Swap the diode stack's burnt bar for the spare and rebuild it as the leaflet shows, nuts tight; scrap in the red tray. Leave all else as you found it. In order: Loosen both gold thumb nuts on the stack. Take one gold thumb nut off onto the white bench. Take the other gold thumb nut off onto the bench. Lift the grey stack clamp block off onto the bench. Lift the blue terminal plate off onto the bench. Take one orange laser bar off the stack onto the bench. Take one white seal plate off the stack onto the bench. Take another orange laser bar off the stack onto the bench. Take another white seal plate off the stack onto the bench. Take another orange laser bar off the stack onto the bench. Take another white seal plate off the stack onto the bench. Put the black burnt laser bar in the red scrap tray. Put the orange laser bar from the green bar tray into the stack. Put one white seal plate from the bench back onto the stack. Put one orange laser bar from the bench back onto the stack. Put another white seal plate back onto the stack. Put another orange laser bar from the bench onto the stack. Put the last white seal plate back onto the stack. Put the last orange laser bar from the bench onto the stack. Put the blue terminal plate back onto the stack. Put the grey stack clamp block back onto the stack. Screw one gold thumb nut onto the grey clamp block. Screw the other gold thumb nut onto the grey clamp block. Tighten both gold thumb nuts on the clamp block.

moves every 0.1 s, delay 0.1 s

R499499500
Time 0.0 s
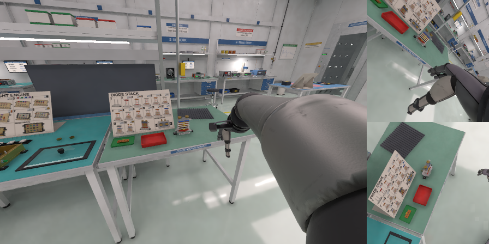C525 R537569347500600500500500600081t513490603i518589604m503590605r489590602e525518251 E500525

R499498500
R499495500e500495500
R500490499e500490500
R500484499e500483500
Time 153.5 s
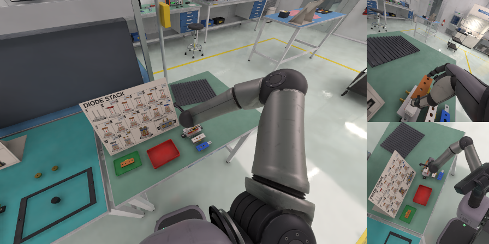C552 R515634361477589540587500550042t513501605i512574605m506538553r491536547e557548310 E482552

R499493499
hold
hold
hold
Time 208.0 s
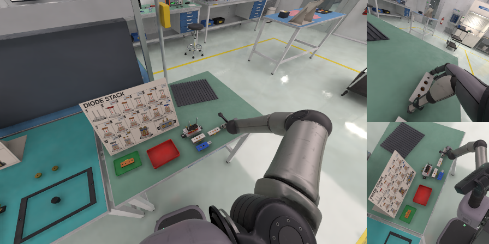C552 R572665374477588541587500549057t514490604i512582605m506538552r491536547e583571301 E482552

Rt498510503i501490502
Rt499503501i500496501
Rt500499500i499500500
Rt500499500i499502500
Ri500503500
hold
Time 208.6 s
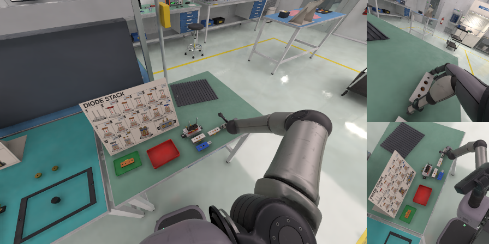C552 R572665374477588541587500549061t514488603i511585605m506538552r491536547e584571301 E482552

hold
Ri500501500
Rt500501500
hold
R499497500
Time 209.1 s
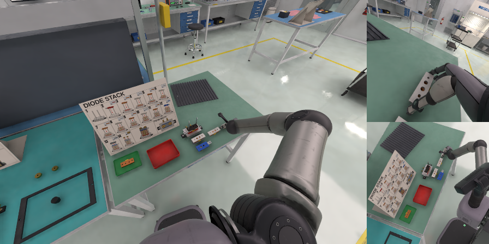C552 R571665374477588541587499549061t514488603i512586605m506538552r491536547e583571301 E482552

R499485500
R497472498
R485463493i500502499m500499504r500499504
R470462485t499500500m500499505r500498505e512485486
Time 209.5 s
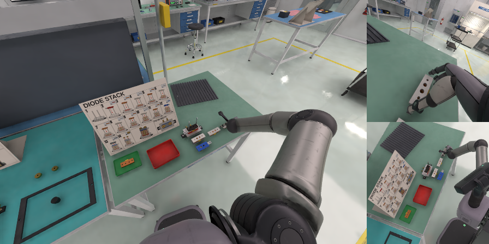C552 R571661374477588541587499549061t514489603i512587605m506538552r491536547e585569299 E482552

R454471478i501502499m500500506r500498506e503488495
R444482473m500500505r500499504e492490506
R437490470499499500500m500500505r500499503e483492515
R435493469r500500502
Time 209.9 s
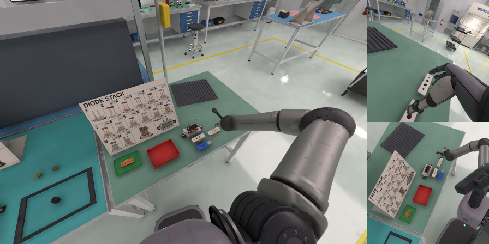C552 R558650367477588541587499549061t513489603i513589604m506537559r491534553e586564297 E482552

R435494468
R436494470
R437494479500500501500
R440496491
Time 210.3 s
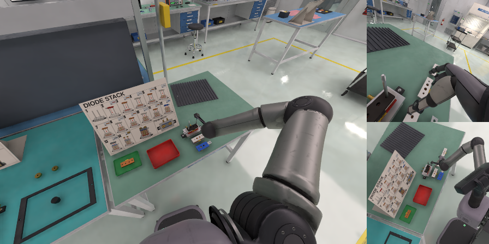C552 R535648357477588541587500550061t513489603i513589603m506537562r491534555e576562305 E482552

R451500508
R464505520
R479512519
R490516511
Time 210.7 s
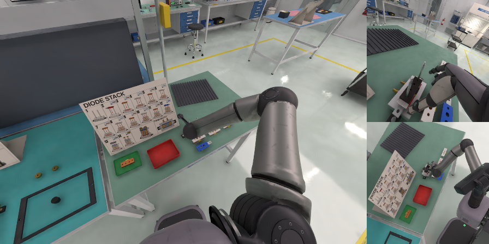C552 R518648358477588541587500549062t513489603i513589603m506537562r491534555e561562313 E482552

R496513504
hold
hold
hold
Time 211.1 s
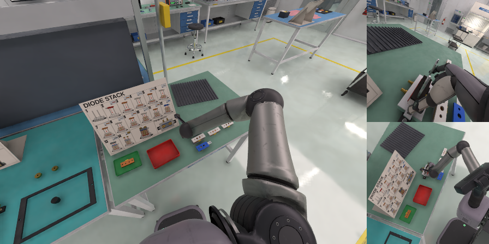C552 R515653361476588541587501550062t513489603i513589603m506537562r491534555e557565314 E482552

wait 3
R500501499t500511502i500490502
R500502500i500489502
R500502500i500490501
R499501500t500506500i500494500
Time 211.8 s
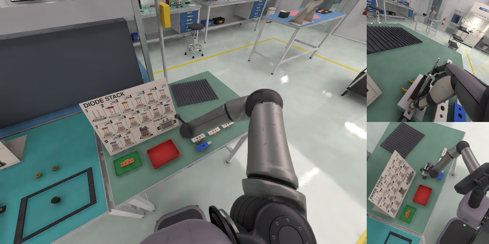C552 R515654361476588541587501550048t513498605i513580605m506537562r491534555e557565315 E482552

R499500499t500504500i500495500
Rt500499500i500494500
Rt500504501
Rt500512501i500489501m500500498r500500498
Rt501520500i501483500m500500497
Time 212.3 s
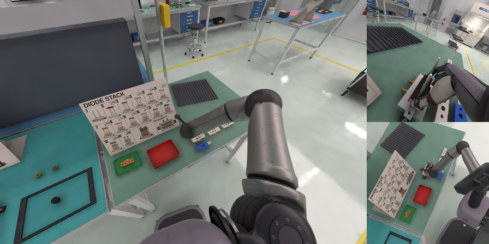C552 R515654361476588541587501550044t513499605i513575605m506537562r491534555e557565315 E482552

Rt500520500i501482500r500500498
Ri501482499m500500497r500500498
Rr500500498
Rt501518500m500500497r500500498
Rr500500498
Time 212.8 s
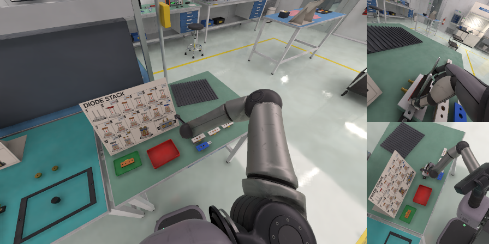C552 R515654361476588541587500550042t513501605i513574606m506537557r491534551e557565315 E482552

hold
Rm500500498r500501498
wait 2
Rm500500498r500501498
R499498499
hold
R499496499
R499494499
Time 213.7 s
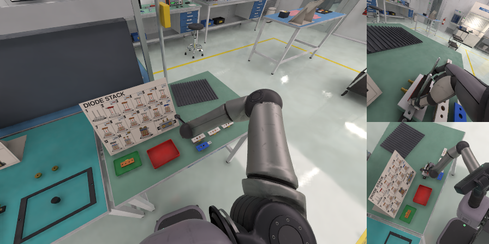C552 R515654361476588541587501550042t513501605i513574606m506537553r491536547e557565315 E482552

R499493499
R499492499
R499492499
R499491499
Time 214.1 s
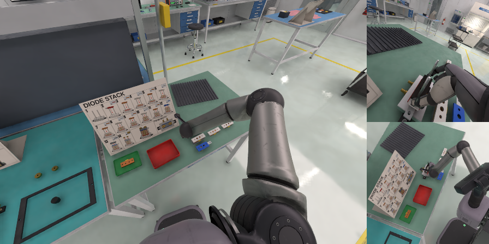C552 R515652361476588541587501550042t513501605i513574606m506537553r491536547e557564314 E482552

R499492499
R499492499e506499498
R500492499e505498498
R500492499e505498498
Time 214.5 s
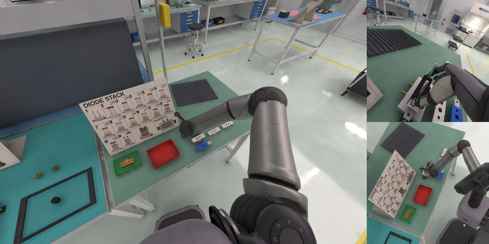C552 R515650361476588541587501550042t513501605i513574606m506537553r491536547e558563314 E482552

R500492499
R499492499
R499492499
R499492499
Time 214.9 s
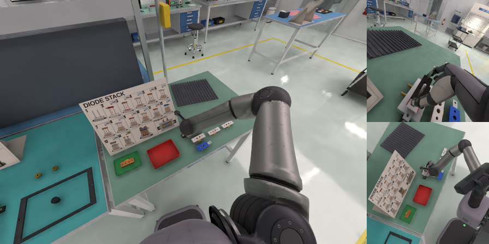C552 R515647361476588541587501550042t513501605i513574606m506537553r491536547e560562313 E482552

R500492499
R500492499
R499492499
R499492499
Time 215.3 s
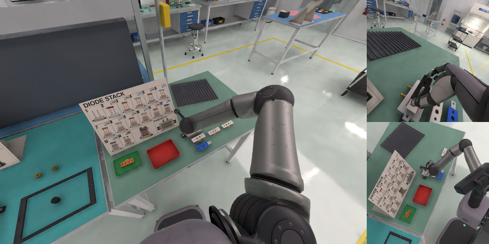C552 R515645361476588541587501550042t513501605i513574606m506537553r491536547e560560313 E482552

R499492499
R500492499
R500492499
R499492499
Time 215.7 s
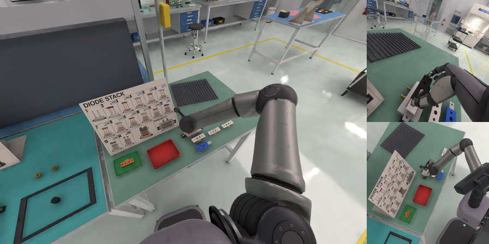C552 R515642361476588541587501550042t513501605i513574606m506537553r491536547e561559312 E482552

R499492499
R499492499
R499492499
R499492499
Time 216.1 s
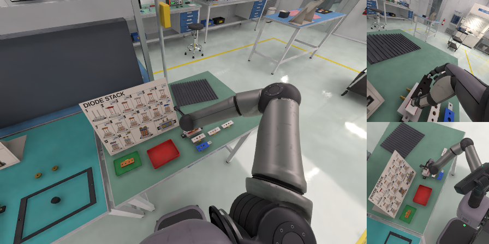C552 R515640361476588541587501550042t513501605i513574606m506537553r491536547e562558311 E482552

R499492499
R500492499
R500492499
R500492499
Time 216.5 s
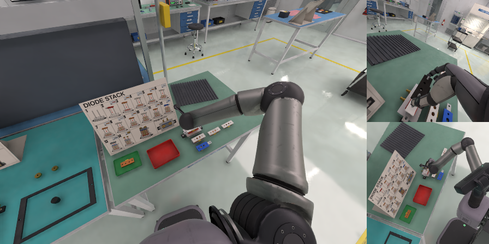C552 R515637361476588541587501550042t513501605i513574606m506537553r491536547e562556311 E482552

R499492499
R499491499
R499492499
R499492499
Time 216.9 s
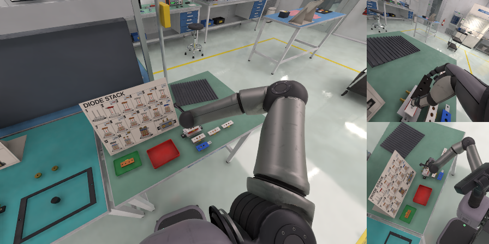C552 R515635361476588541587501550042t513501605i513574606m506537553r491536547e563555310 E482552

R499493499
R499494499
hold
hold
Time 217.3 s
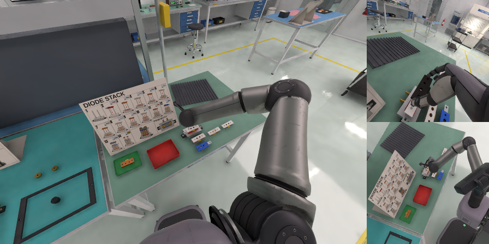C552 R515633361476588541587501550042t513501605i513574606m506537553r491536547e564554310 E482552

Rt500518500m500501500
hold
R500498498
R499491493
R497485484
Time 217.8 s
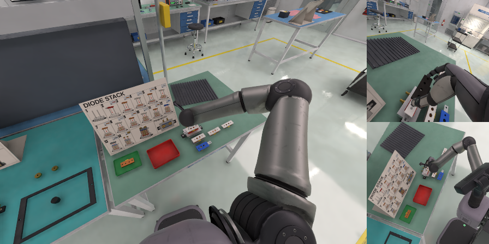C552 R515632361476588541587501550042t512501605i513574606m506538553r491536547e564554310 E482552

R490488470
R482497459
R468508457
R456516461500499500500e457509517
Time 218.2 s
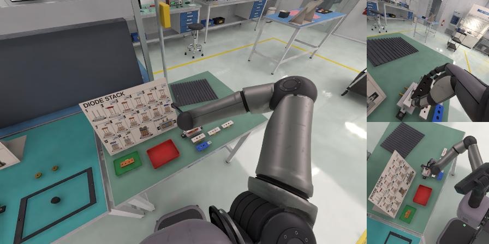C552 R512629352476588541587501550042t512501605i513574606m506538553r491536547e563552309 E482552

R448520466e446515518
R446522468499498500500e441519515
R446522470e441522511
R447523470
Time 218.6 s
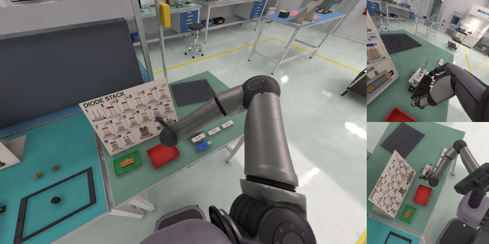C552 R496636340476588541586500550042t512501605i513574606m506538553r491536547e546555315 E482552

R451527472500499500500
R457532476
R469537482
R480540488
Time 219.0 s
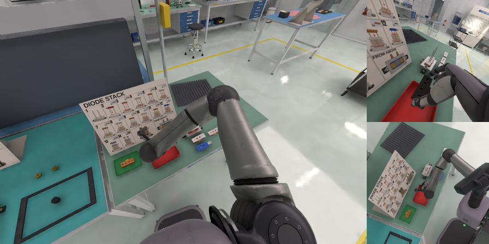C552 R479645330476588540586500551042t512501605i513574606m506538553r491536547e527565316 E482552

R490539493
R496533497
R499521498
hold
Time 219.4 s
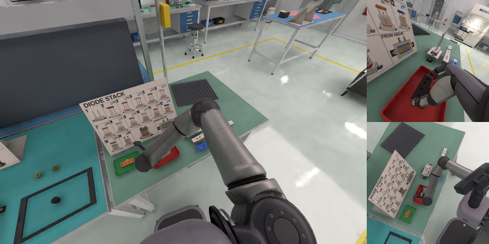C552 R474659327476588540586500551042t512501605i513574606m506538553r491536547e518575315 E482552

hold
hold
hold
R500501500
R499502500t502518500
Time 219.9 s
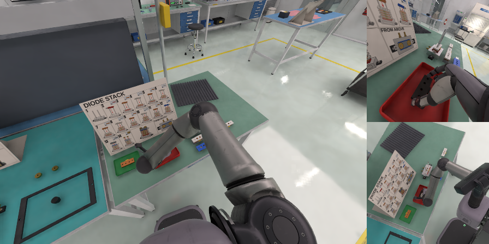C552 R474662327476588540586500552042t512501605i513574606m506538553r491536547e517577315 E482552

R499504499
R499504499
R500504499
R500504499
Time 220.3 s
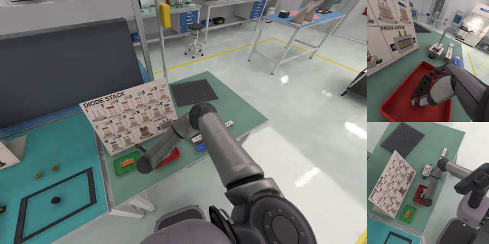C552 R474663327476588540586500552042t513501605i513574606m506538553r491536547e517578314 E482552

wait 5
R500500500
hold
hold
Rt500509500i500491500
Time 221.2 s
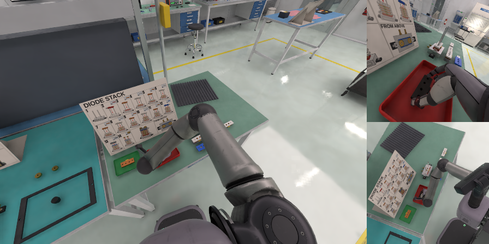C552 R474664328476588540586500552042t513501605i513574606m506538553r491536547e517578315 E482552

Rt500501500i500501500
Rt500499500i500502500
R500500499t500498500i500503500
Rt500497500i500503500
Rt500493500i500509500m500499502r500499502
Rt500495500i500510499m500499505r500499504
Ri500507499m500498506r500498505
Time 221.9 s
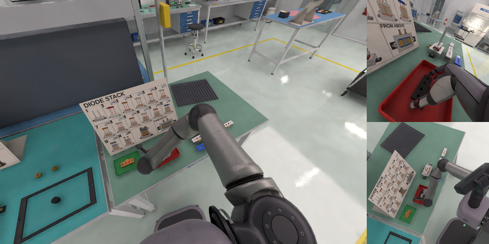C552 R474664327476588540586500552053t513494605i512583605m506537554r491535548e517578314 E482552

Ri500501500m500499506r500499505
Rm500500505r500499504
hold
hold
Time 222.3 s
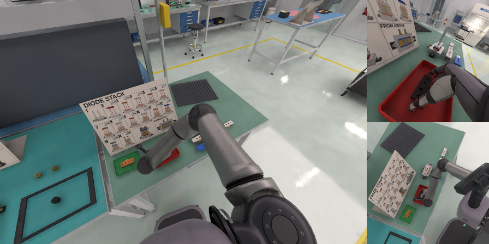C552 R474665327476588540586500552055t513493604i513586605m506536561r491534554e517579314 E482552

R500493500r500500501
R500481499
R498468499499504502500
R494460498498511505500
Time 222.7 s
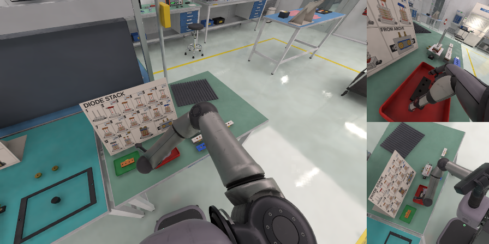C552 R474661327475588540586501552055t513493604i513586605m506537562r491534555e517577315 E482552

R489462497496521509500
R484470495495530513500
R481478494496536517500
R480484493498539519500
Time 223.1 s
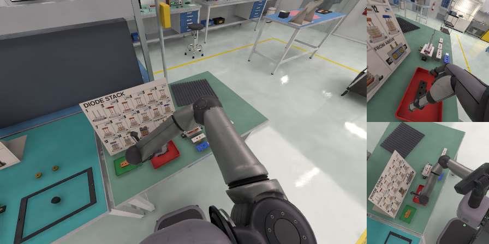C552 R470649327476587542595514527055t513493604i513586605m506537562r491534555e519571315 E482552

R479487492499541519500
R478488491500542518500e491514497
R477489491500544517500
R478490491499546516500
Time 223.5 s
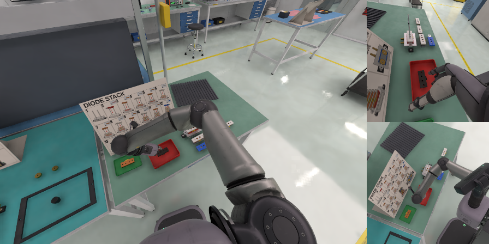C552 R463644324480583553591536478055t513493604i513586605m506537562r491534555e517575315 E482552

R477491490497548515500
R477491489496550514500
R475491488494552513500
R474489489492554511500
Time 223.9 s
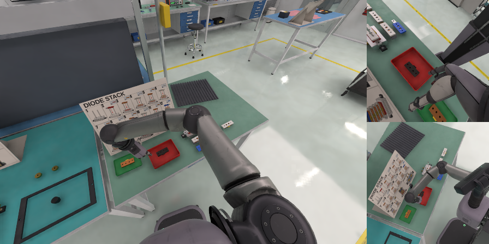C552 R456641321496582557561547437055t513493604i513586605m506537562r491534555e512579313 E482552

R472487489490555508500
R471486490487556505500
R470485491484555503500
R470483493481555501500
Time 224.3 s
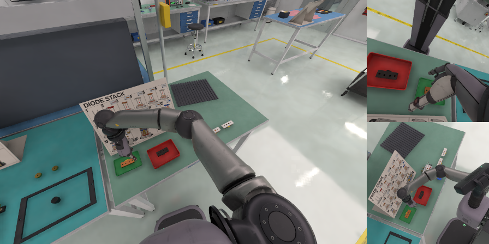C552 R446637317524590537494539408055t513493604i513586605m506537562r491534555e507581310 E482552

R470482495477554499500
R470482497474553498500
R472482498473551500500
R475484498474548502500
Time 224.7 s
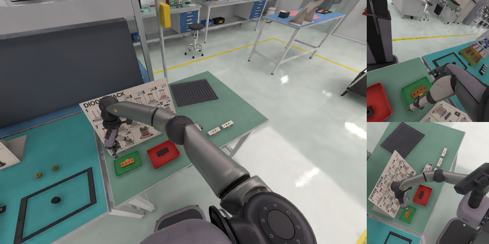C552 R436630314534593490437515424055t513493604i513586605m506537562r491534555e500583306 E482552

R483487499480537503500
R491492500488522503500
hold
hold
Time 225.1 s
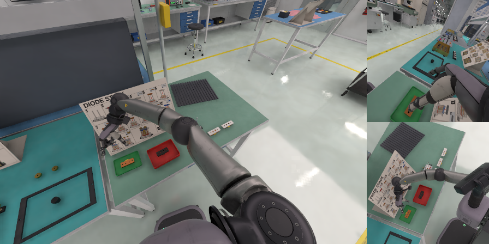C552 R429626312521588458411499454055t513493604i513586605m506537562r491534555e503586307 E482552

hold
hold
R500501499
R500506499e498509499
R500514498e499517499
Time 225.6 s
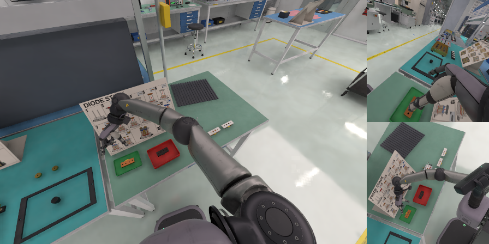C552 R429626313520588457411498455055t513493604i513586605m506537562r491534555e504587308 E482552

R500523499e499522499
R500526499e499524499
R500524499e499523500
R500522499e499522500
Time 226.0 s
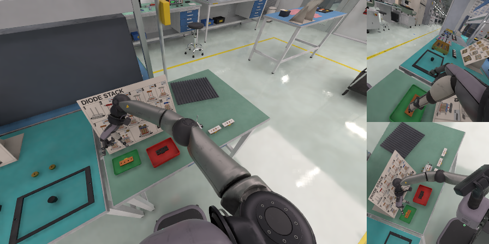C552 R429628312520588457411499455055t513493604i513586605m506537562r491534555e504588307 E482552

R500521499e499521500
R500519499e499520500
R500518499e499519500
R500517499e500518500
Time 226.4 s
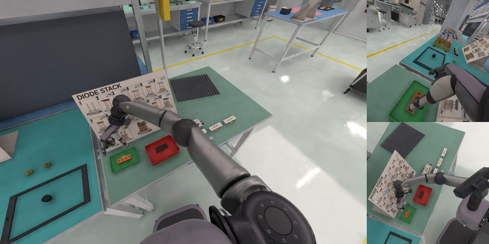C552 R429629312520588457411499455055t513493604i513586605m506537562r491534555e504590307 E482552

R500517499e500518500
R500517499e500518501
R500519499e500520501
R500521499e500522501
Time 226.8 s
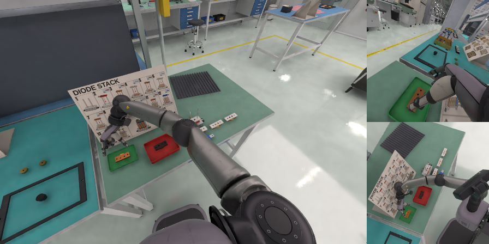C552 R429629312520588457411499455055t513493604i513586605m506537562r491534555e504589307 E482552

R500522499e499523500
R500518499e500520501
R500511499e500515501
Re500508502
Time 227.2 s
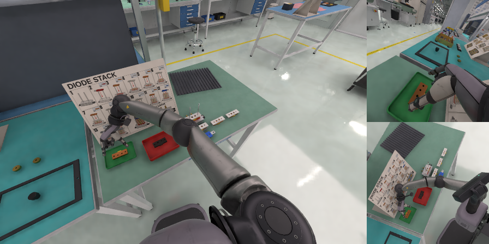C552 R429628312520588457411499455055t513493604i513586605m506537562r491534555e504589307 E482552

hold
hold
hold
hold
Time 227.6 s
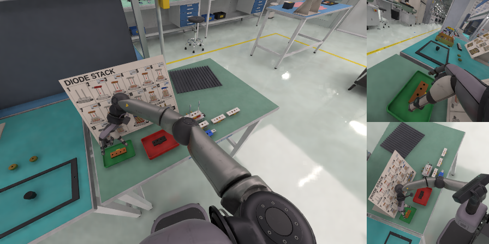C552 R429626312520588457411499455055t513493604i513586605m506537562r491534555e504587308 E482552

R500502499
R500504499501500499500
R500506499
R501506499
R501506499
